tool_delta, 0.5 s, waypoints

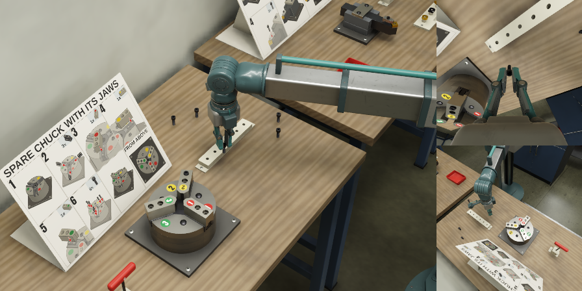R 7 1275 1250, 0 100 1, 92 0 39, 11. Base. Camera 1390, 0 72 70, 100 1 0

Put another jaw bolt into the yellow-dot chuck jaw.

R429393427500499580489
